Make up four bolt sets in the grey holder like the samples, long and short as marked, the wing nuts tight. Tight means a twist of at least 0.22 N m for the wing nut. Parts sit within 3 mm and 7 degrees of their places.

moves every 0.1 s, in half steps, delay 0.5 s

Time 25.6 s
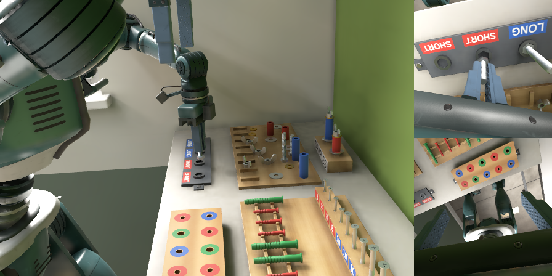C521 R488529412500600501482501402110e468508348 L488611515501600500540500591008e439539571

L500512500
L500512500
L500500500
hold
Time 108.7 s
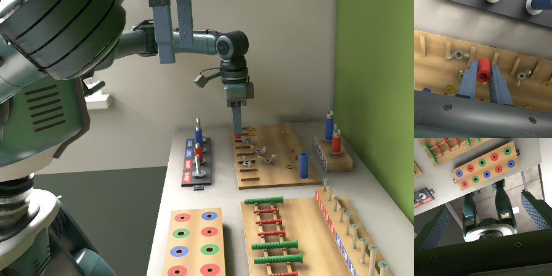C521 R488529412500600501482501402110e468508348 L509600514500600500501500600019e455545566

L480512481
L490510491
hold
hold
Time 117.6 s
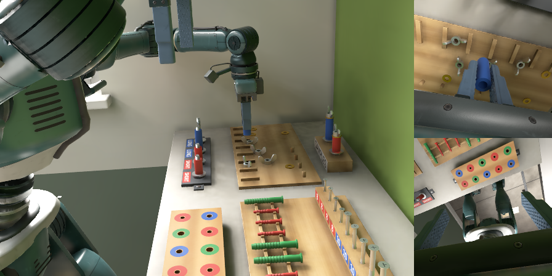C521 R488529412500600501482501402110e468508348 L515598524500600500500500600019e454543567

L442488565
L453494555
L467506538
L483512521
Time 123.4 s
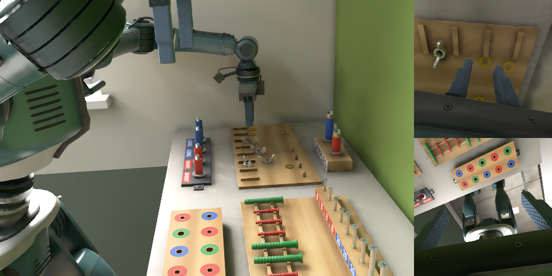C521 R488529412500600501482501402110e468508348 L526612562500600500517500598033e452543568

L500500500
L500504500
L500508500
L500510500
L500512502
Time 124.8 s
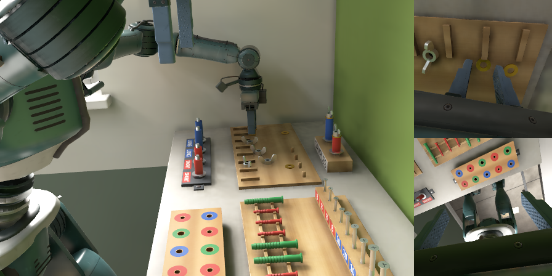C521 R488529412500600501482501402110e468508348 L526618562500600500518500598033e453545567

hold
hold
hold
hold
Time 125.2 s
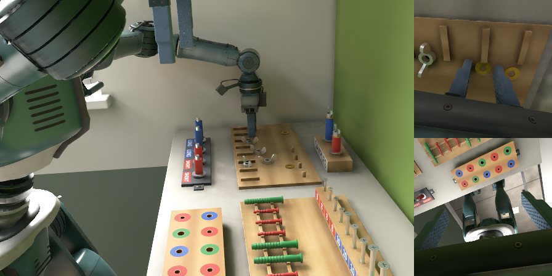C521 R488529412500600501482501402110e468508348 L526620562501600500518500598033e453545567

hold
L500500500500500500467
hold
hold
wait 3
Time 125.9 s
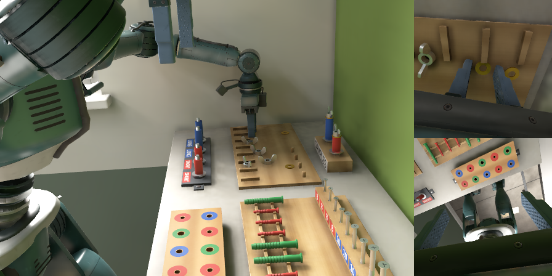C521 R488529412500600501482501402110e468508348 L526620562500600500518500598027e453545567

L502486498
L504470499
L499452496
L485442493
L463440490
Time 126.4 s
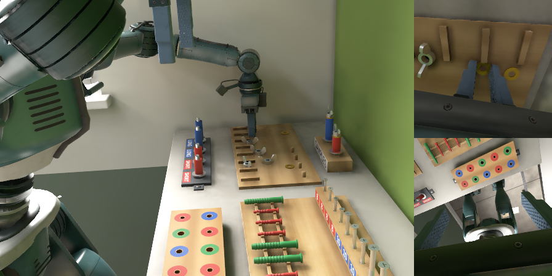C521 R488529412500600501482501402110e468508348 L526620562500600500518500598020e453545567

L444446485500500502500
L426454481
L415462479
L409468477
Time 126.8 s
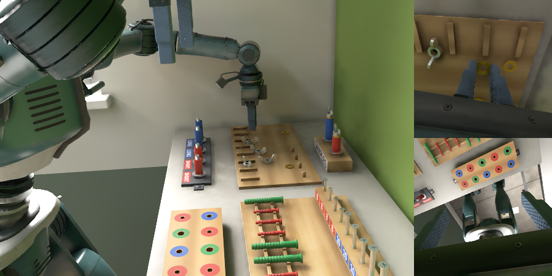C521 R488529412500600501482501402110e468508348 L525611561501600500518500598020e451543568

L409474477
L420484480e431474499
L434492485e439482496
L457502490
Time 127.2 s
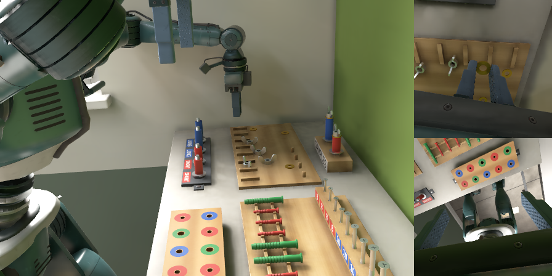C521 R488529412500600501482501402110e468508348 L511601557500600500518500598020e437536571

L475510494
L490510498
hold
hold
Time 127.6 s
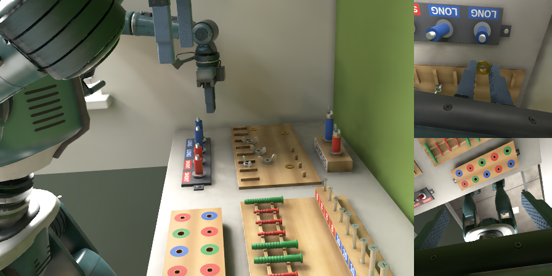C521 R488529412500600501482501402110e468508348 L494596553500600500518500598020e421530571

hold
L498502500
L494502501
L491504502
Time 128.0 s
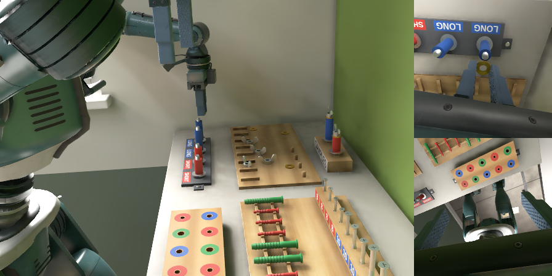C521 R488529412500600501482501402110e468508348 L490598553500600500518500598020e419529571

L489504502
L489506502
L491506502
L496508501
L498510502
L498512500
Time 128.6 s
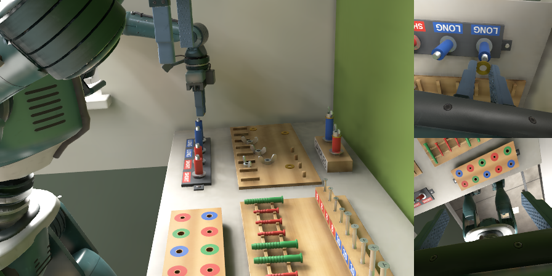C521 R488529412500600501482501402110e468508348 L489598553500600500518500598020e417528571

L500512500
L500510500
L500510500
L500510500
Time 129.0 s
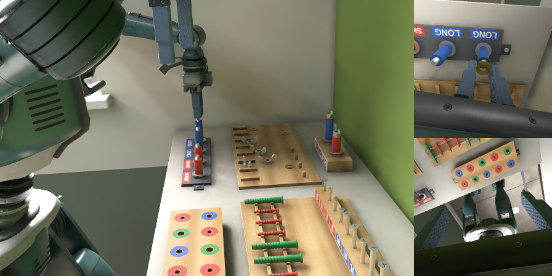C521 R488529412500600501482501402110e468508348 L487600553500600500518500598020e416528571

L500512500
L500500500
hold
hold
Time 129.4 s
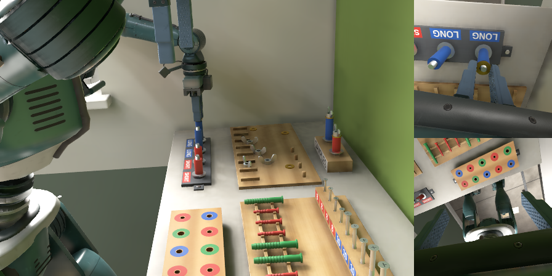C521 R488529412500600501482501402110e468508348 L487602553500600500518500598020e417528571

hold
hold
hold
L500500500500500500519
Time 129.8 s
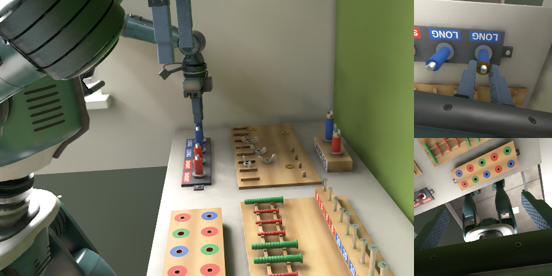C521 R488529412500600501482501402110e468508348 L487603553500600500518500598020e417528571

hold
hold
hold
hold
L500490500
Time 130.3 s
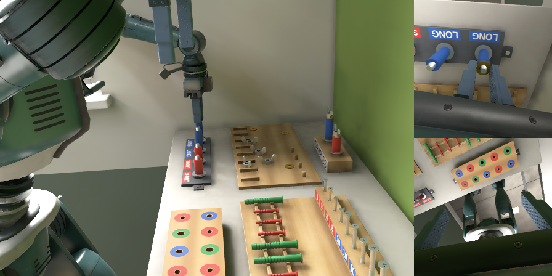C521 R488529412500600501482501402110e468508348 L487603553500600500518500598021e417528571

L502476498
L515476487
L533486471
L552500452500496500500
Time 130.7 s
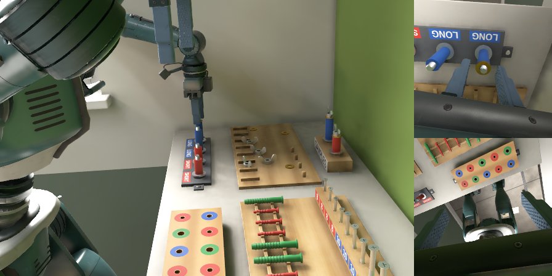C521 R488529412500600501482501402110e468508348 L487603553500600500518500598039e417528571

L567508439500494500500
L576514429500494500500
L578516425500492500500
L580518426500492500500
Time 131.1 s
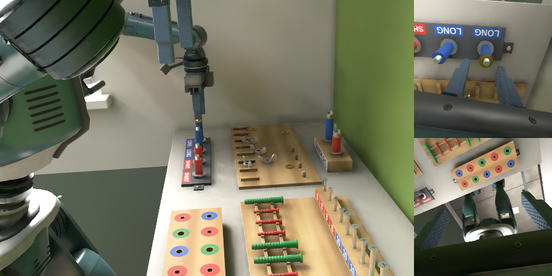C521 R488529412500600501482501402110e468508348 L491599550500600500518500598039e420529571

L580520426500492498500
L581520424500492498500
L580518426500490500500
L580518428500492500500e592532447
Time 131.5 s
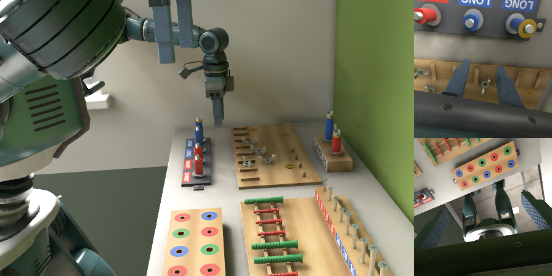C521 R488529412500600501482501402110e468508348 L506602536500600500513500599039e440538571

L580520426500492498500
L573522432500494498500
L563524440500496500500
L546524459500496498500
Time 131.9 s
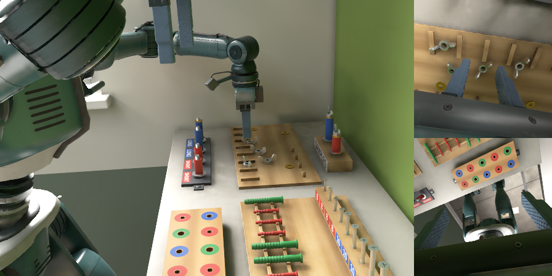C521 R488529412500600501482501402110e468508348 L523606520499600500506500600039e462548563

L528524476
L513516489
L503506497498500500500
hold
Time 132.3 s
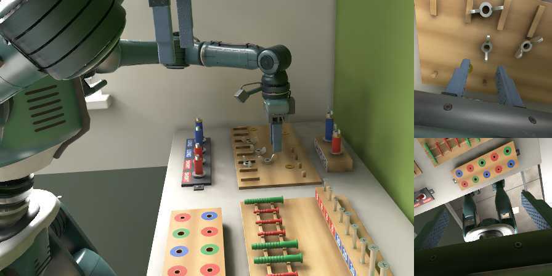C521 R488529412500600501482501402110e468508348 L539611505499600500502500600039e479554550

hold
hold
L500504500
L502508500
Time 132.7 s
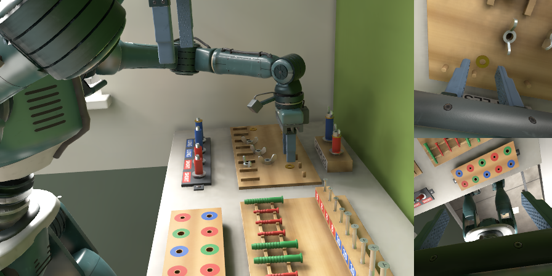C521 R488529412500600501482501402110e468508348 L543614502500600500500500600039e482556546

L502510500
L500510498
L500512498
L500512500
L502510500
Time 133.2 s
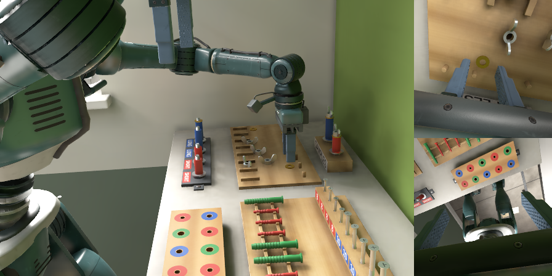C521 R488529412500600501482501402110e468508348 L542615502500600500500500600039e482556546

L502510500
L500510500
L500512500
L500510500
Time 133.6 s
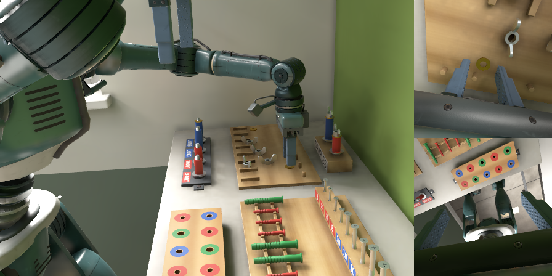C521 R488529412500600501482501402110e468508348 L543617502500600500501500600039e482557546

L500510500
L500508500
L500500500
hold
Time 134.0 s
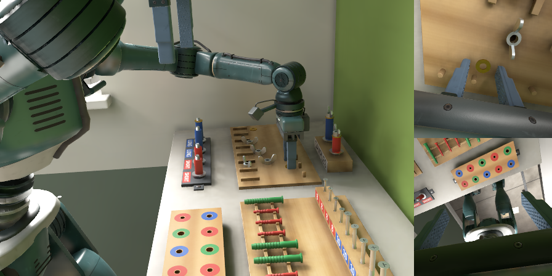C521 R488529412500600501482501402110e468508348 L543619502500600500500500600039e482558546

hold
hold
hold
hold
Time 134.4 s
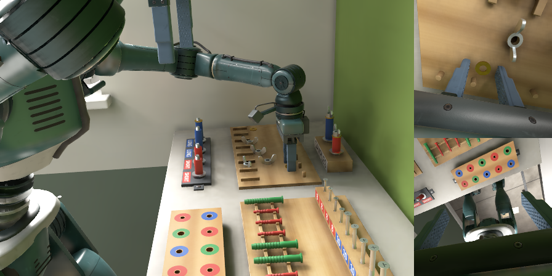C521 R487529412501600501482501402110e468508348 L543620502500600500500500600039e482558545

L500500500500500500461
hold
hold
hold
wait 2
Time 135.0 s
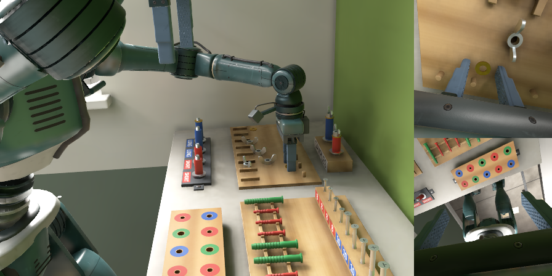C521 R488529412500600501482501402110e468508348 L543620502500600500500500600039e482558545

hold
hold
L496484499
L488466499
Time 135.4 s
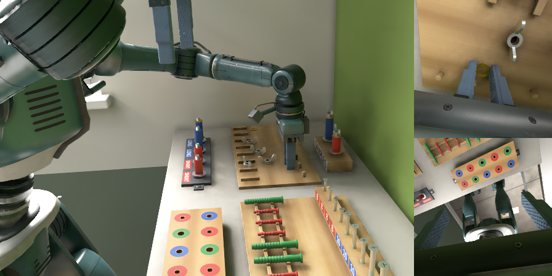C521 R488529412500600501482501402110e468508348 L543620502500600500500500600020e482558545

L466454498
L437452496
L416458491
L402464490
L394472490
L391476492
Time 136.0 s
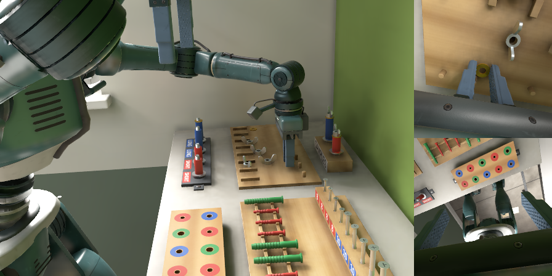C521 R488529412500600501482501402110e468508348 L541615502500600500500500600020e480556548

L390478489
L392482490
L404486490
L418492492
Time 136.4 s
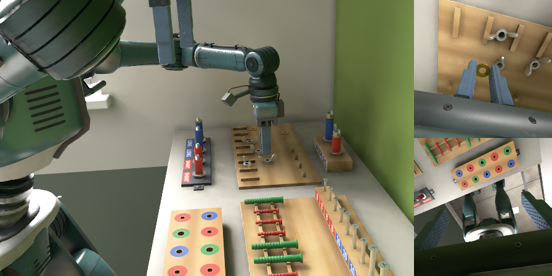C521 R488529412500600501482501402110e468508348 L523607500501600500500500600020e471552557

L444504493
L468512497
L486510499
hold
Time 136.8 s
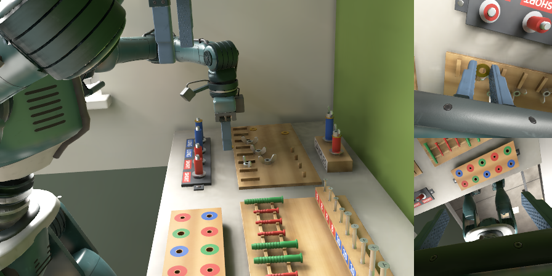C521 R488529412500600501482501402110e468508348 L500602498501600500500500600020e461548563

hold
hold
L498502500
L494504501
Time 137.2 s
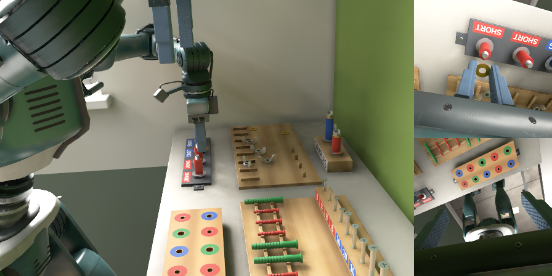C521 R488529412500600501482501402110e468508348 L489603497500600500500500600020e458547565

L492504500
L490504500
L492504500
L492506500
L494508501
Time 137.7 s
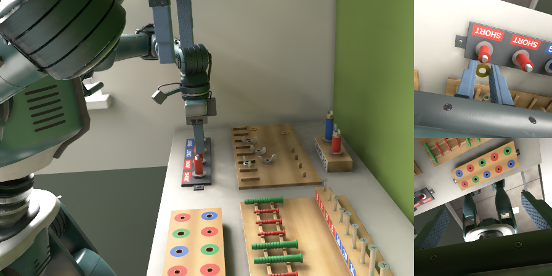C521 R488529412500600501482501402110e468508348 L489603497500600500500500600020e458547565

L496510501
L498512500
L500512500
L500512500
